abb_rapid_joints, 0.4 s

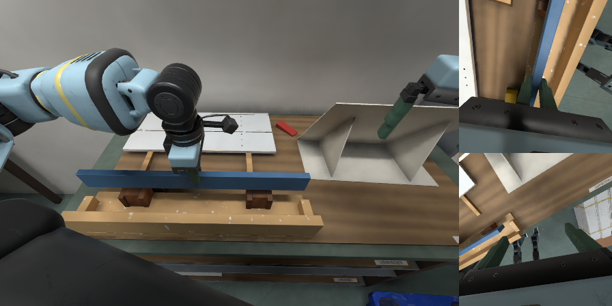R joints 139 40 -93 93 108 -101 54, 513 -218 1108, 0 -1 -100, 0 -100 1, 110. L joints 118 48 -87 124 94 -92 4, 408 184 966, 0 -1 -100, -96 -29 0, 16. Torso joints 414. Base. Head 18 47. Camera 185 25 1320, 65 22 -73, 32 -95 0
T_ROB_R: MoveAbsJ [138.6,40.2,-93.1,93.3,108.0,-100.7,54.2], vmax, fine, tool0;
T_ROB_R: g_MoveTo 110.0;
T_ROB_L: MoveAbsJ [118.3,47.7,-87.5,124.1,93.8,-91.9,3.7], vmax, fine, tool0;
T_ROB_L: g_MoveTo 15.6;
Set_torso [414.0];
Set_base [0.0,0.0,0.0];
Set_head [18.5,47.0];

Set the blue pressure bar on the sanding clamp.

T_ROB_R: MoveAbsJ [138.6,40.2,-93.1,93.4,108.0,-100.7,54.3], vmax, fine, tool0;
T_ROB_L: MoveAbsJ [116.5,47.0,-88.8,124.8,90.3,-90.9,5.0], vmax, fine, tool0;
T_ROB_L: g_MoveTo 0.0;
Set_base [0.0,0.1,0.0];
